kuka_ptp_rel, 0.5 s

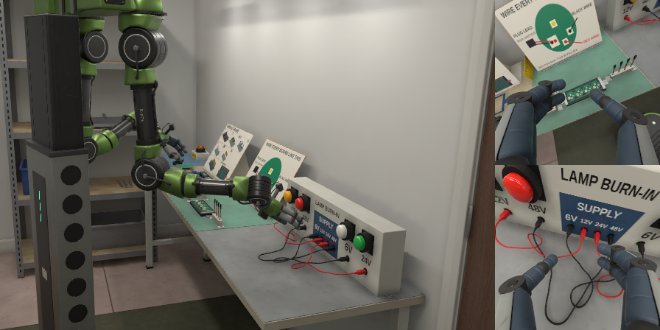R joints 47 -3 94 54 -87 21, 503 -450 125, 77 -16 -62, -5 -98 18, 59, tips 0 -39 146, 12 37 147, -12 38 147. L joints 17 -13 127 49 -111 27, 460 178 250, 69 -32 -65, -63 -70 -32, 35, tips 0 27 146, 12 -26 146, -12 -26 146. Torso joints 726. Base. Camera -643 -1603 692, 62 75 -22, 78 -63 3

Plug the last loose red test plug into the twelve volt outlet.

END
